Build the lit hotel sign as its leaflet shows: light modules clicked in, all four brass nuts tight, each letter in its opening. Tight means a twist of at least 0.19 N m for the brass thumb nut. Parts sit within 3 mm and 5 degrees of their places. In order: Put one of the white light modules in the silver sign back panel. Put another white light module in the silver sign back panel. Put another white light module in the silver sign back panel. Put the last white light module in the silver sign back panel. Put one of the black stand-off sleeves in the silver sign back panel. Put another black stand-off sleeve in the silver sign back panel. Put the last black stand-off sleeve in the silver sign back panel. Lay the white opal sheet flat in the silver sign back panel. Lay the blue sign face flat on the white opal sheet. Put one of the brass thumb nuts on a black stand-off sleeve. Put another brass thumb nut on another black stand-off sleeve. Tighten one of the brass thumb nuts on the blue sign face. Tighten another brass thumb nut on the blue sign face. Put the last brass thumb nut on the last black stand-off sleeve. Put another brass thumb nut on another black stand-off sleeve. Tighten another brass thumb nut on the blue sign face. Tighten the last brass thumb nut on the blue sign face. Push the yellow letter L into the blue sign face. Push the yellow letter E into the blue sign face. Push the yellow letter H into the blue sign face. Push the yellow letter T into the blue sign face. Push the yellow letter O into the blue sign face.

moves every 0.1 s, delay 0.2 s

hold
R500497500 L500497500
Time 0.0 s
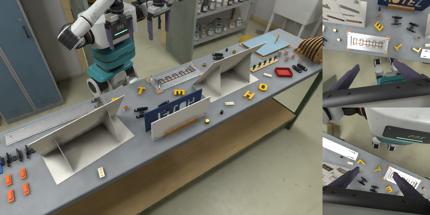C545 R446653527500600500567500574128e400617477 L497657559500600500432500426128e529618620

R500490500e500491500 L500490500e500491500
R500484500e500483500 L500484500e500483500
R500483500e500481499 L500483500e501481500
R500488500e500486499 L500488500e501486500
hold
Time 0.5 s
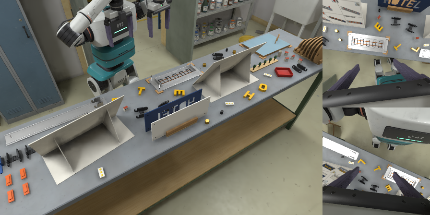C545 R446648527500600500567500574128e400613477 L497651559500600500432500426128e529614620

R500499500
hold
hold
hold
R496500495500508500460e487495499 L500511500e500500505
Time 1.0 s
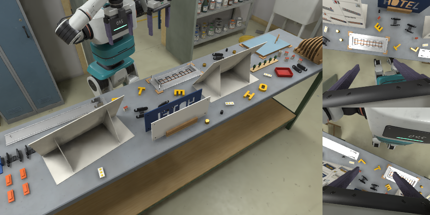C545 R446646527500600500568500574128e400610477 L497649559500600500433500426128e529610620

R491501489500516500460e474490499 L500524500e501501508
R487502484500525500460e462485501 L500536500e505509508
R485502482500531500500e457483504 L500545500e509517505
R484503480500538500460e460490503 L500555500e511524503
R484505480500543500460e466499500 L500560500e511526501
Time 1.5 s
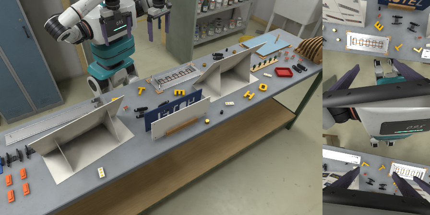C545 R442647522500600500586500552111e390606477 L497661559500600500432500426128e530612623

R484506480500545500460e470503499 L500558500e509525500
R485506481500545500460e472504500 L500551500e507522500
R485507482500546500469e474504501 L500539500
R486507483500546500500e476505501 L500528500
R486507483500546500500e478506501 L500515500
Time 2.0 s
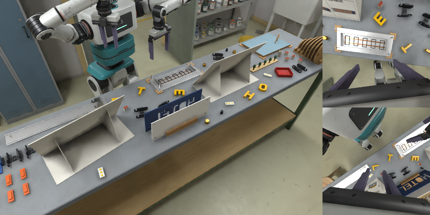C545 R433650512500600500596500473048e372604477 L497691559500600500432500426128e535625623

R486508483500546501500e479506502 L500505500
R487508483499546501500e480506502
R487508484499545500500e481507502
R487508484500545500500e481508502
R487508483500546500500e482509502
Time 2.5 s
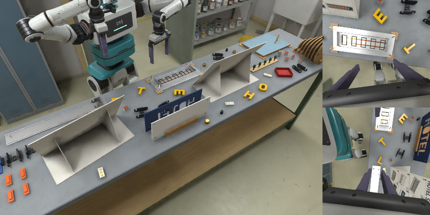C545 R426654502500600500541500409036e359608478 L497697559500600500432500426128e536629623

R486509483500546501500e485512500
R486509484500546501500
R486510483499546500500
R486510482499546500500
R485510481500546500500
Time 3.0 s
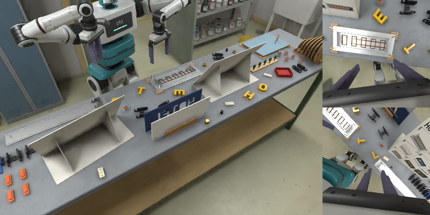C545 R419659493500600501457501410036e350614478 L497697559500600500432500426128e536628623

R485511481500545501500
R485511482500540501500e486514503
R486510483499534500500
R488508485499527500500
R490507488500520501500
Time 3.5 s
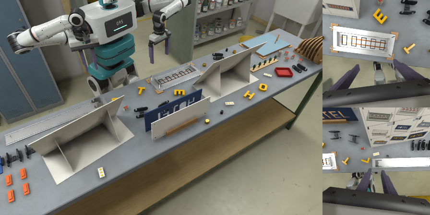C545 R410665483500600501405501469036e341623479 L497697559500600500432500426128e536628623

R495504493500511501500 L500500500
hold
hold
hold
hold
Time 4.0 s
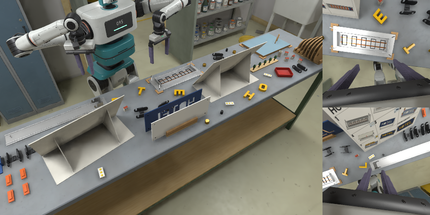C545 R407667479500600500400500494036e338628479 L497697559500600500433500426128e536628623

B500500502
B500500507
B499500515
B498500524
B498500532
L500500501 B497500539
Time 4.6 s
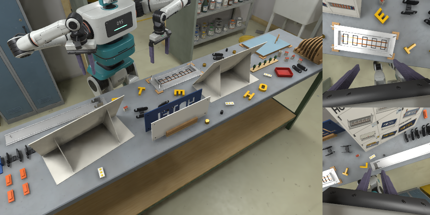C545 R410667479500600500400500491036e340628478 L497697561500600500434500425128e535628626

R501500500 B497500546
B497500553
B496500559
B495500564
R500500501 L500500501 B495499569
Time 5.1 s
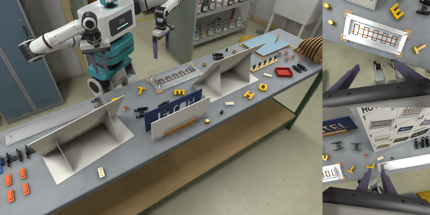C545 R427667482500600500403500476036e359628469 L501697576500600500447500415128e528628646

B495499573
B495500576
B495500579
B495499582
B495499583
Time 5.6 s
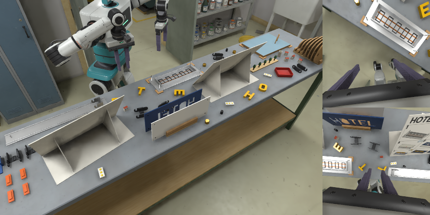C545 R454667491500600500413500451036e392628461 L500697602500600500471500404128e508628677

B495500582
R501500500 B495500582
B494500581
B494500578
B495499575
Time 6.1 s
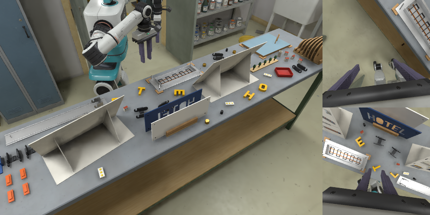C545 R482667511499600500432500427036e432628463 L492697631500600500502500400128e476628704

B496499572
B496500567
B496500562
R499500500 B496500556
R499500499 B497500550
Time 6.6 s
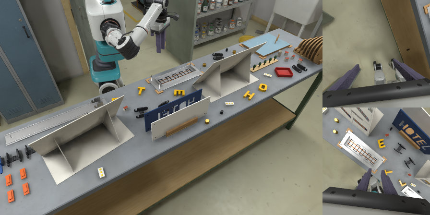C545 R500667536499600500455500411036e465628476 L477697653500600500530500404128e441628719

B497500543
B497500536
B498500529
R500500499 B499500521
L501500499 B499500512
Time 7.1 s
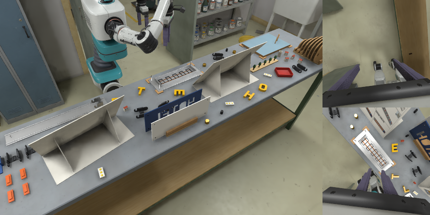C545 R508667554500600500472500404036e484628488 L463697665500600500546500411128e417628724

R500500499
B493500499
B483500495
B471500492
B460500489
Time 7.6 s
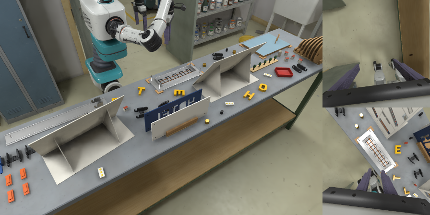C545 R509667557500600500476500403036e487628491 L460697667500600500550500413128e411628724

B451500486
B444501484
B439501483
B436501482
L500500500 B435501481
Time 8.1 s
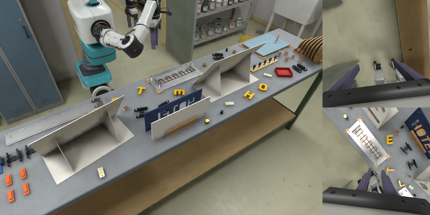C545 R487667541500600500472500404036e463628476 L443697653500600500546500411128e397628712

B435501481
B438501482
B444501484
B451501486
B460501489
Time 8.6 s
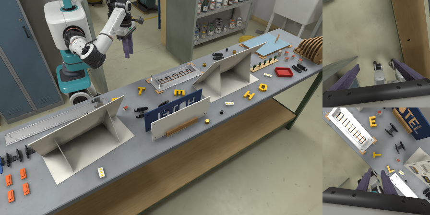C545 R451667519500600500465500406036e423628456 L416697633500600500540500408128e374628695

B469500491
B480500494
hold
B501500494
B506500484
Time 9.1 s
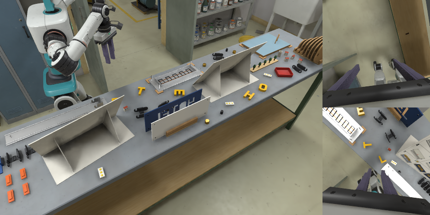C545 R430667507500600500461500408036e400628445 L399697623500600500536500407128e360628687

B509500472
R499500498 B513499460
L501500499 B516499450
R501501499500501500500 B519499441
B522499433
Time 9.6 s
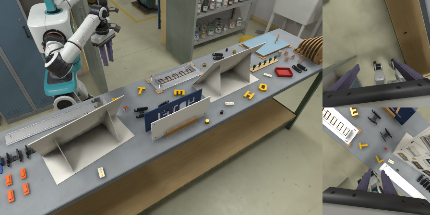C545 R429667500500600500454500411036e394628441 L407697618500600500528500404128e373628685

B524499427
B524498424
B525498423
B525498424
B524498427
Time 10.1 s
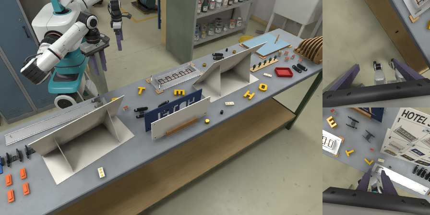C545 R422667480500600500432500426036e372629431 L431697599500600500503500400128e415628672

B522498432
B520499438
B517499446
B514500456
B511500467
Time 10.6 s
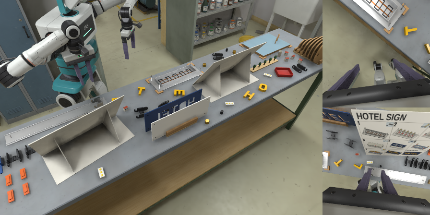C545 R409667460500600500415500447036e348629427 L449697573500600500476500403128e453628648

B507500478
L500500501
R501500501500499500500
hold
hold
